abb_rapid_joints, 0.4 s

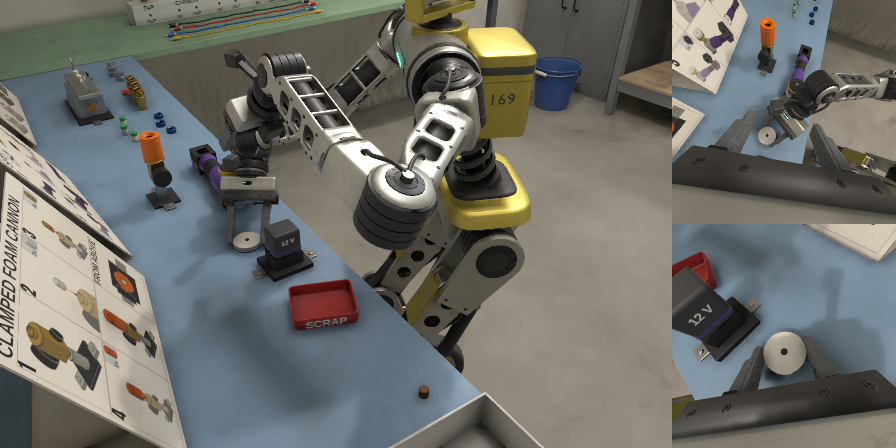R joints 43 7 -58 89 -122 65 -24, 423 141 16, 8 69 -72, 99 -11 0, 55. L joints 79 69 -60 132 -87 64 9, 397 141 236, 40 -56 -73, -81 -58 0, 76. Torso joints 382. Base. Camera 241 1088 680, 0 -83 -56, -100 2 -4
T_ROB_R: MoveAbsJ [42.6,7.2,-58.3,89.2,-122.4,64.9,-24.2], vmax, fine, tool0;
T_ROB_R: g_MoveTo 54.9;
T_ROB_L: MoveAbsJ [78.8,68.8,-60.4,131.8,-86.9,64.3,9.5], vmax, fine, tool0;
T_ROB_L: g_MoveTo 76.2;
Set_torso [381.9];
Set_base [0.0,0.0,0.0];

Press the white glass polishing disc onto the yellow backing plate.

T_ROB_R: MoveAbsJ [43.3,7.2,-57.4,90.9,-122.4,66.9,-22.9], vmax, fine, tool0;
T_ROB_R: g_MoveTo 44.5;
T_ROB_L: MoveAbsJ [78.8,68.8,-60.4,131.9,-87.0,64.3,9.5], vmax, fine, tool0;
